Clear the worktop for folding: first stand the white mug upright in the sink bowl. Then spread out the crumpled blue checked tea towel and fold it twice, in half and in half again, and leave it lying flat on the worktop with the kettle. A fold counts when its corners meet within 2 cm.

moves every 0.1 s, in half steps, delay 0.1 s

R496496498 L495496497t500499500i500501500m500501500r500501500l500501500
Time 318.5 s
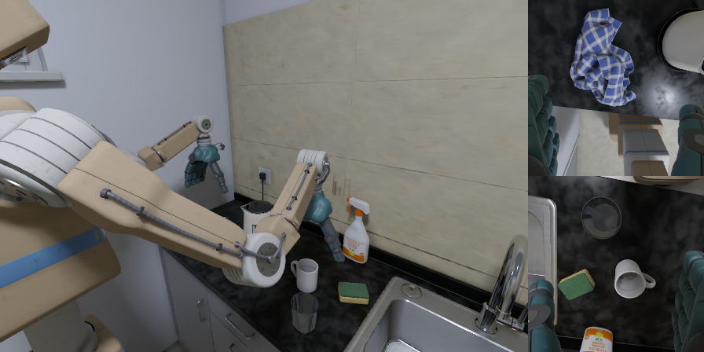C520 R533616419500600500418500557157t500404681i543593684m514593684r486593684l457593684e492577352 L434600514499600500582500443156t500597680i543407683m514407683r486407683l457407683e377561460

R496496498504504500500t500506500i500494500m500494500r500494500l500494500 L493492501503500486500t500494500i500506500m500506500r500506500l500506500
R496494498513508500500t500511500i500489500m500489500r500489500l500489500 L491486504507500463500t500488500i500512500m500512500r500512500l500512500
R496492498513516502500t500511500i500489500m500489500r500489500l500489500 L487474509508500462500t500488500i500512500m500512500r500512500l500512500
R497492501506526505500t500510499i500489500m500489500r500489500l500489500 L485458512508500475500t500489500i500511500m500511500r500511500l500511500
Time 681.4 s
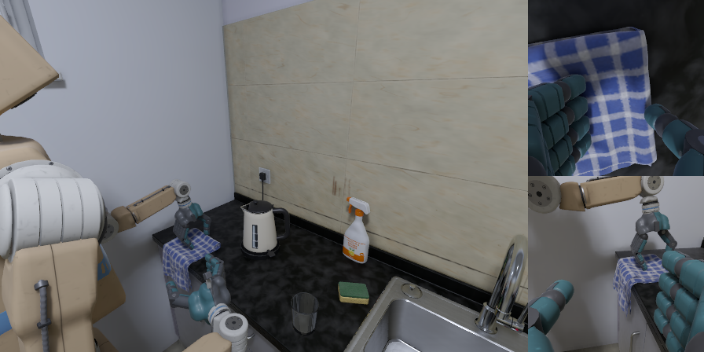C520 R438645417440503580580500560110t500431681i543566684m514566684r486566684l457566684e427623302 L413667513513599510579483559072t500551681i543453683m514453683r486453683l457453683e352609442

hold
hold
L491506491
L488506487
L484506483
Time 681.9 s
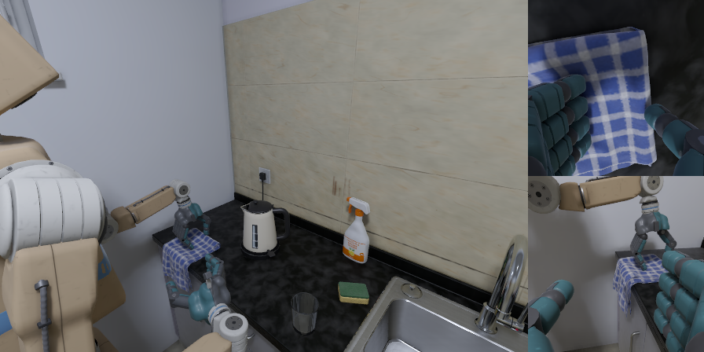C520 R438645417440503580580500560110t500431681i543566684m514566684r486566684l457566684e427623302 L412667512513599510579483559072t500551681i543453683m514453683r486453683l457453683e351610441

L481506479
L478506477
L478508477
L484508483
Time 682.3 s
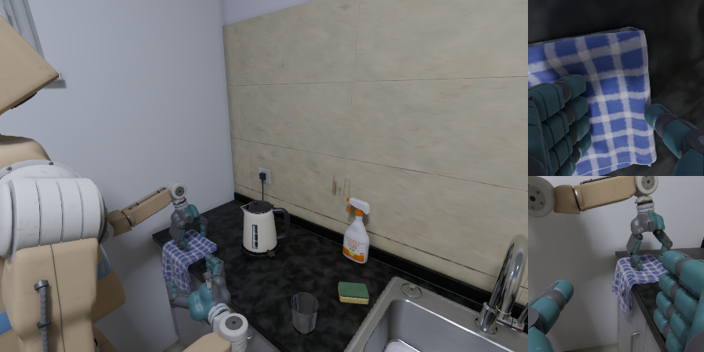C520 R438645417440503580580500560110t500431681i543566684m514566684r486566684l457566684e427623302 L409667508513599511579483559072t500551681i543453683m514453683r486453683l457453683e348613438

L488508487
L494508495
L500506500
L507506508
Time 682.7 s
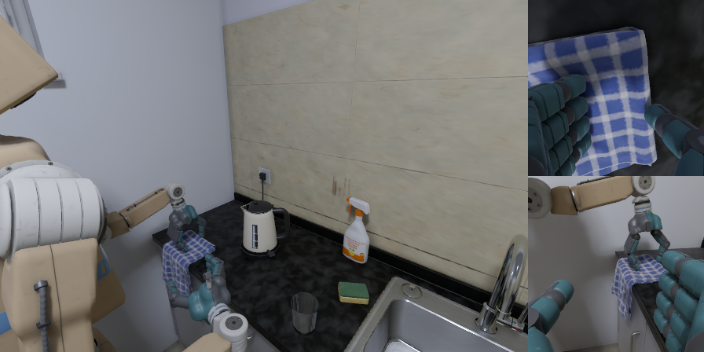C520 R438645417440503580580500560110t500431681i543566684m514566684r486566684l457566684e427623302 L408667508513599510579484559073t500551681i543452683m514452683r486452683l457452683e348613438

L514506516
L517506520i500500501m500500501l500500501
L519506521r500501501
L520506519i500502501m500502501l500502501
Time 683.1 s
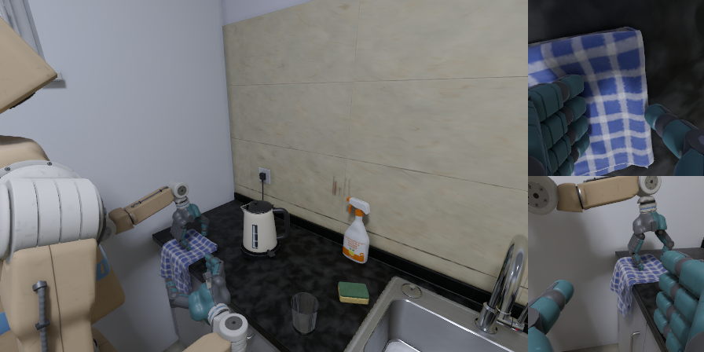C520 R438645417440503580580500560110t500431681i543566684m514566684r486566684l457566684e427623302 L412667512512599509579485559075t500551681i543450684m514450684r486450684l457450684e352609442

L520506519505500496500r500502500
L518506518i500503500m500503500r500503500l500503500
L518506518m500503500
L519506521i500503500r500503500l500503500
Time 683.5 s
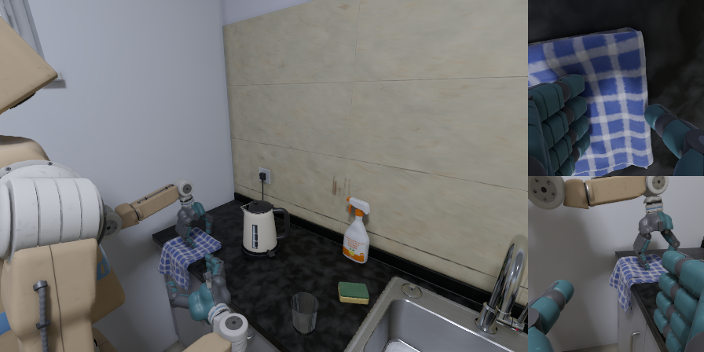C520 R438645417440503580580500560110t500431681i543566684m514566684r486566684l457566684e427623302 L416667516512599510579484559073t500551681i543452684m514452684r486452684l457452684e356606446

L519506521503500495500
L517506520i500502499m500502499r500502499l500502499
L517506520505500496500i500502499m500502499
L518506518
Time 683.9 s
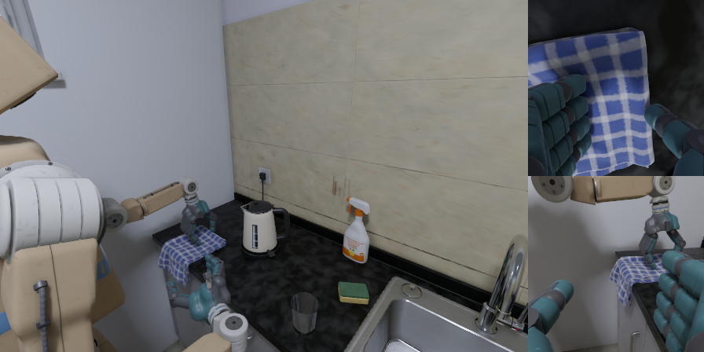C520 R438645417440503580580500560110t500431681i543566684m514566684r486566684l457566684e427623302 L420667521513599510579484559071t500551681i543454683m514454683r486454683l457454683e360601450

L518504518l500501500
L513504514
L507504508
Ll500500501
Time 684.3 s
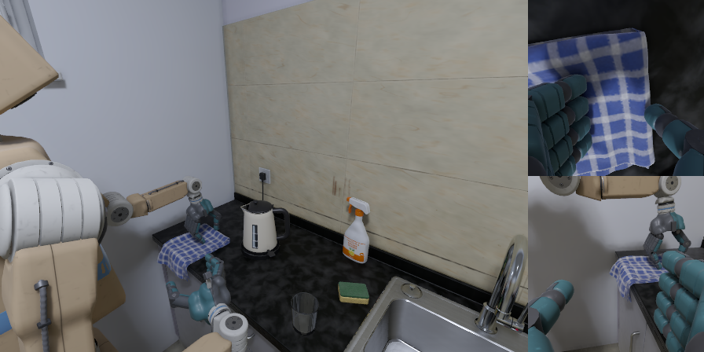C520 R438645417440503580580500560110t500431681i543566684m514566684r486566684l457566684e427623302 L424667524513599510579483559071t500551681i543454683m514454683r486454683l457454683e363597453

Li500500501m500500501r500500501
Lr500499501l500499501
Li500499501m500499501
hold
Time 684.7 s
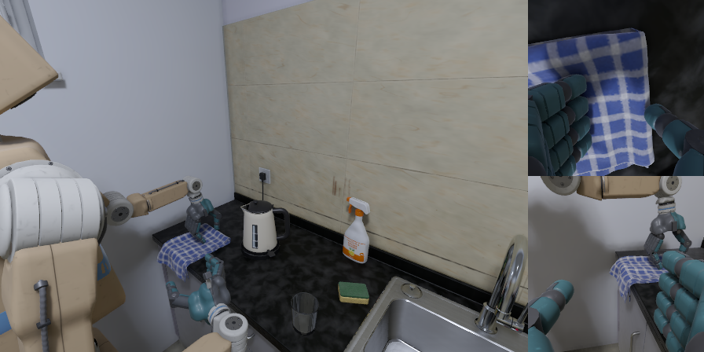C520 R438645417440503580580500560110t500431681i543566684m514566684r486566684l457566684e427623302 L424667524514598510579483559072t500551681i543454684m514454684r486454684l457454684e363597453

hold
hold
hold
hold
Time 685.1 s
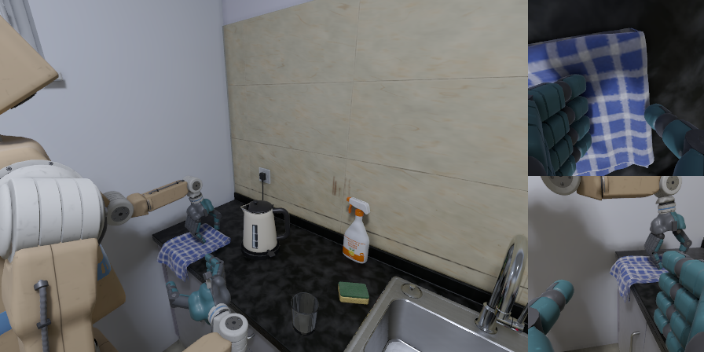C520 R438645417440503580580500560110t500431681i543566684m514566684r486566684l457566684e427623302 L424667524514598510579483559072t500551681i543453684m514453684r486453684l457453684e363597453

hold
hold
Li500499500m500499500r500499500l500499500
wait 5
L498506499502500496500
L503504504503500495500
L506504510505500494500
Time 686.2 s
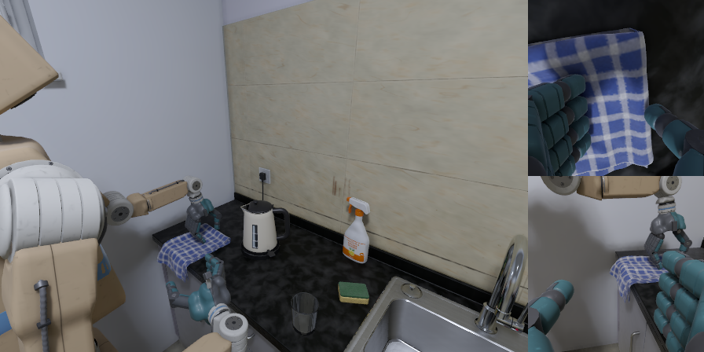C520 R438645417440503580580500560110t500431681i543566684m514566684r486566684l457566684e427623302 L424667524515598511579482559073t500551681i543452684m514452684r486452684l457452684e363597453

L512504515506500492500i500501500m500501500
L514502516507500490500r500501500l500501500
L514502516507500490500
L514502516507500490500
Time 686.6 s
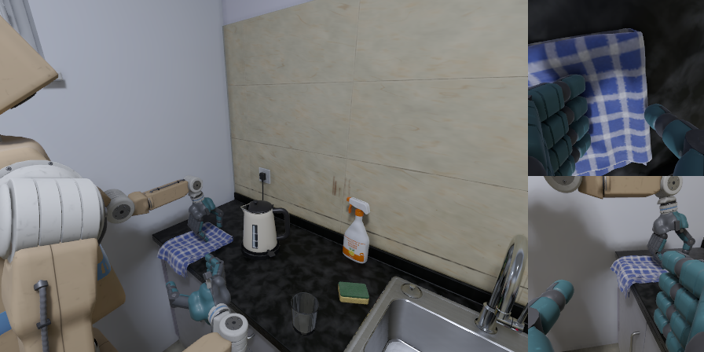C520 R438645417440503580580500560110t500431681i543566684m514566684r486566684l457566684e427623302 L428666528519597514578476558073t500551681i543453684m514453684r486453684l457453684e364596454

L514502516507500490500
L515502514507500490500
L515502514507500490500
L513502514507500490500
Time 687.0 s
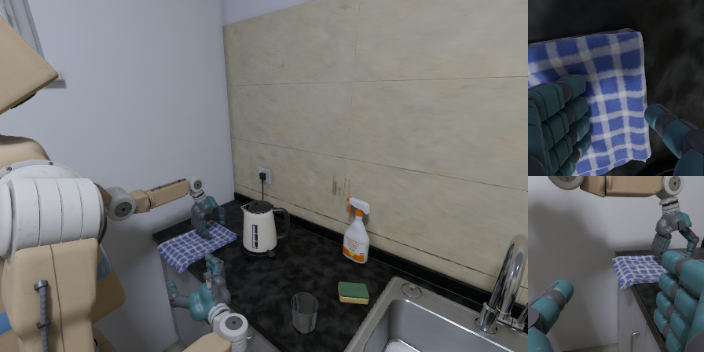C520 R438645417440503580580500560110t500431681i543566684m514566684r486566684l457566684e427623302 L431666532524596518576470557072t500551681i543453683m514453683r486453683l457453683e365594455

L512502515507500490500
L514502516507500490500m500501500
L514502516507500490500
L515502514507500490500
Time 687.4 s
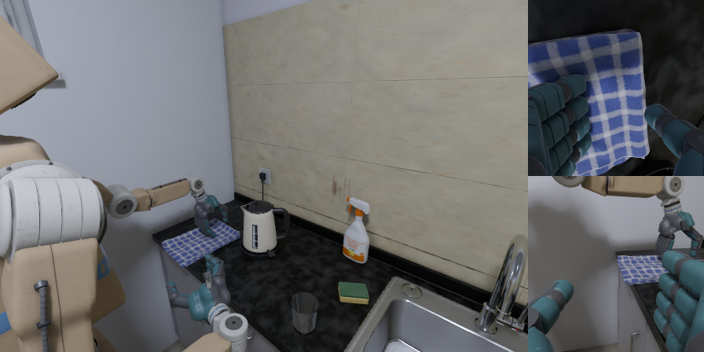C520 R438645417440503580580500560110t500431681i543566684m514566684r486566684l457566684e427623302 L435665536529593522575464556072t500551681i543453683m514453683r486453683l457453683e366592457

L513502514507500490500
L513502514507500490500
L513502514506500492500
L513502514506500492500m500499500
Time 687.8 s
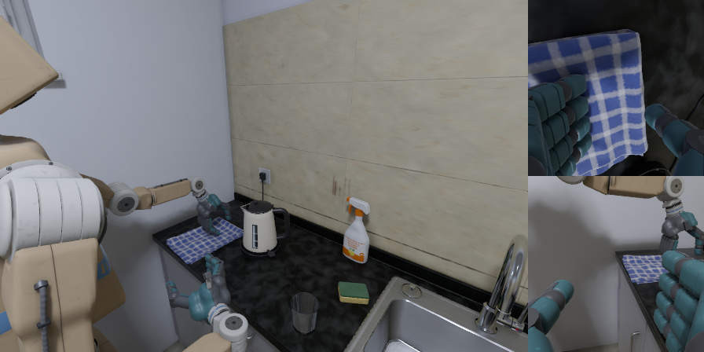C520 R438645417440503580580500560110t500431681i543566684m514566684r486566684l457566684e427623302 L438665540533591525573458555071t500551681i543454683m514454683r486454683l457454683e367590458

L513502514507500490500i500499500r500499500l500499500
L513502514507500490500
L513502514506500492500
L509502509505500494500
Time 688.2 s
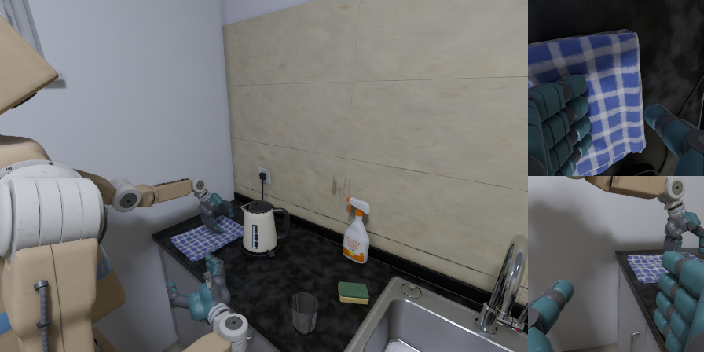C520 R438645417440503580580500560110t500431681i543566684m514566684r486566684l457566684e427623302 L442664544538588529570452553071t500551681i543454683m514454683r486454683l457454683e369586460

L503502504r500498500
L498504499502500496500i500498500m500498500l500498500
L497504496
hold
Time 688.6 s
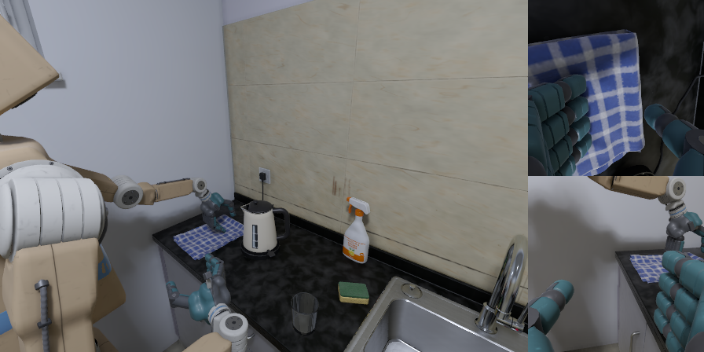C520 R438645417440503580580500560110t500431681i543566684m514566684r486566684l457566684e427623302 L443664545539587529570451552072t500551681i543453683m514453683r486453683l457453683e370585460

hold
R495498509499498497500
R491498522497492496500 Lr500498501l500498501
R484496541496484495500 Li500498501m500498501
R479496554495478493500
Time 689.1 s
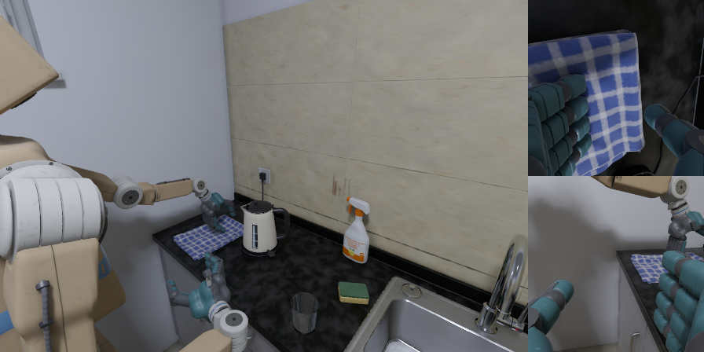C520 R437645420436505577577500564110t500431681i543566684m514566684r486566684l457566684e428624308 L443664545539587530570451552072t500551681i543453683m514453683r486453683l457453683e370585460

R473496565494474490500
R472498569494472490500
R473496571494474490500
R473496570494474490500
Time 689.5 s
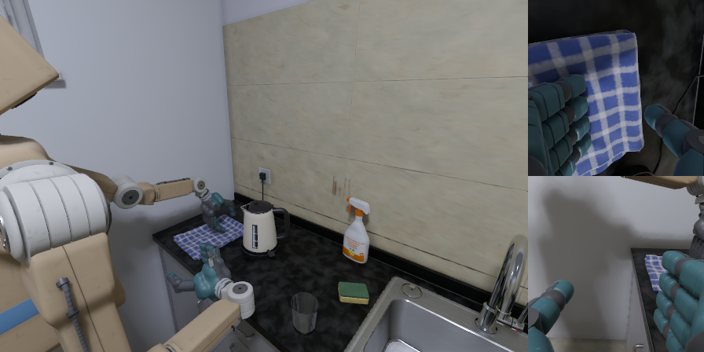C520 R431645435423513563563498578110t500431681i543566684m514566684r486566684l457566684e435625329 L443664545539587529570451552072t500551681i543453684m514453684r486453684l457453684e370585460

R472500569494476490500
R472504564494480490500
R474506559495484493500
R475508553496486494500 Li500499500m500499500
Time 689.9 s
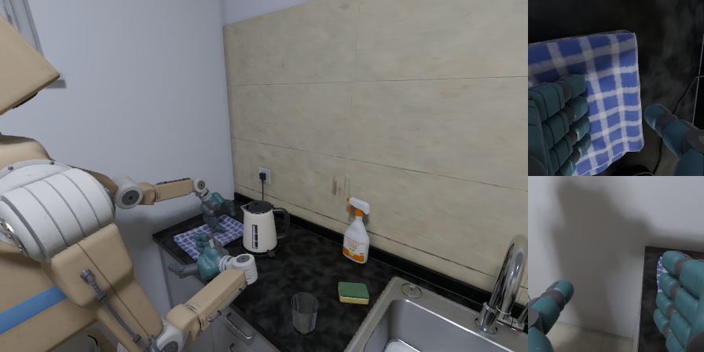C520 R425646450414520547548499588110t500431681i543566684m514566684r486566684l457566684e440621349 L443664545539587529570451552072t500551681i543453684m514453684r486453684l457453684e370585460

R476510551496488494500 Lr500499500l500499500
R477512549496490494500
R478516547498492495500
R478516547497494496500
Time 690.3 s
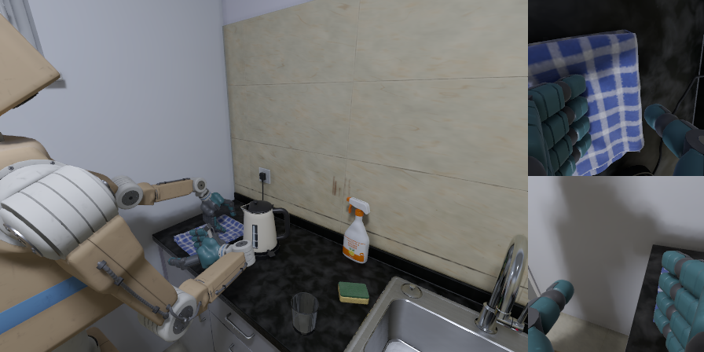C520 R420649461411524538539499592110t500431681i543566684m514566684r486566684l457566684e443615364 L443664545539587529570451552072t500551681i543453684m514453684r486453684l457453684e370585460

R475516548497494496500
R476516546498494495500
R481516537500494496500
R488514528499496497500
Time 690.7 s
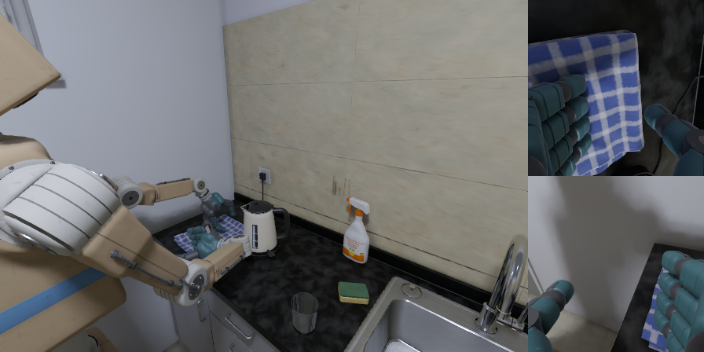C520 R414654472409526532533500594110t500431681i543566684m514566684r486566684l457566684e448606379 L443664546539587529570451553072t500551681i543453683m514453683r486453683l457453683e370586460

R494512512499500497500
R498510504
R499512497 Lr500498500l500498500
R500510496 Li500498500m500498500
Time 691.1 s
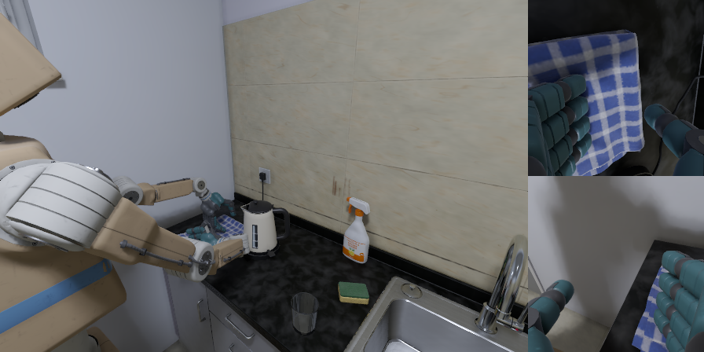C520 R413658476409527531532500595110t500431681i543566684m514566684r486566684l457566684e450600386 L443664546539587530570451552072t500551681i543453683m514453683r486453683l457453683e370586460

R498508495
R499504493
R501498489
R502494487
